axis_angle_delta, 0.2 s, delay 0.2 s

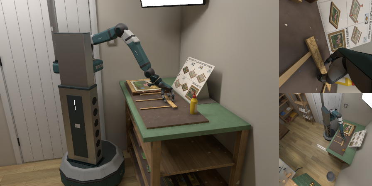R -10 -677 31, -47 -29 -83, 52 -85 0, 21, tips 15 22 124, 15 72 125, 6 43 74. Base. Camera -1389 -945 562, 89 31 -32, 33 -94 -1

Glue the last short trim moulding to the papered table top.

gripper: 1.2; thumb: 0.0 0.7 0.0; index: 0.0 -0.6 0.0; middle: 0.0 0.0 0.0
